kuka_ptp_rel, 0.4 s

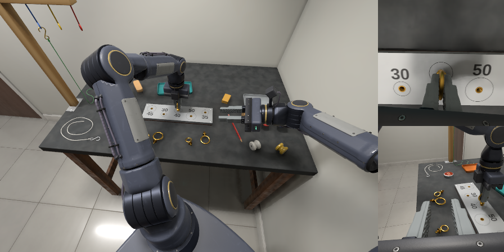R joints -11 56 29 79 41 58 71, 413 217 215, -43 87 -25, 89 45 4, 30. L joints 49 32 28 82 -37 64 -161, 458 481 56, 0 0 -100, 50 -86 0, 5. Torso joints 442. Camera 32 52 649, 48 40 -78, 64 -77 0

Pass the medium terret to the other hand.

R: PTP_REL {A1 -0.06, A2 0.12, A3 -0.05, A4 -0.18, A5 -0.04, A6 0.05, A7 0.07}
L: PTP_REL {A1 -0.04, A2 0.13, A3 -0.05, A4 -0.16, A5 0.01, A6 0.04, A7 0.15}
L: GRIP(45.5)
